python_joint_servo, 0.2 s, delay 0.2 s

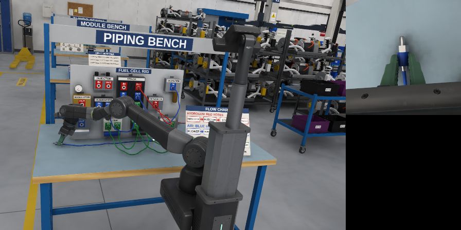R joints -45 80 17 11 62 -28, 675 582 16, 13 37 -92, 94 -35 0, 15. Torso joints 489. Base. Camera -1044 588 753, 89 -35 -30, -34 -94 11
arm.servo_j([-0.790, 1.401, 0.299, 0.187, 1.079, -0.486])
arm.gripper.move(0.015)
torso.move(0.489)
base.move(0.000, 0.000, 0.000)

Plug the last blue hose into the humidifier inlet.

arm.servo_j([-0.806, 1.321, 0.389, 0.183, 1.044, -0.456])
arm.gripper.move(0.000)
